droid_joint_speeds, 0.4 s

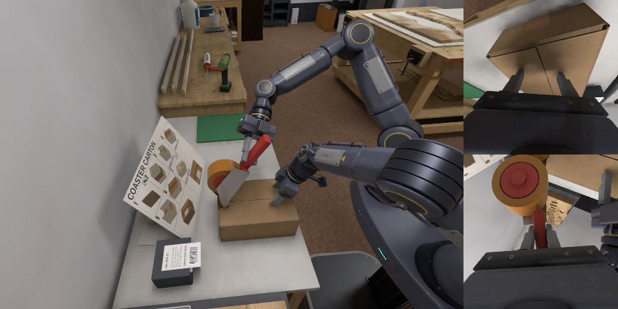R joints 42 31 43 94 23 47 -129, 540 -159 1125, 32 79 -52, -86 2 -50, 23. L joints -30 63 24 93 -77 45 82, 443 -168 939, 39 -14 -91, 34 94 0, 69. Torso joints 580. Base. Camera 610 321 1591, -3 -74 -68, -100 7 -3

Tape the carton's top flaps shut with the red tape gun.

[0.01, 0.00, 0.01, 0.00, 0.00, 0.01, -0.01, 1.00, 0.15, -0.20, 0.08, 0.17, -0.05, -0.16, -0.33, 0.37, 0.000, 0.000, 0.000, 0.000]
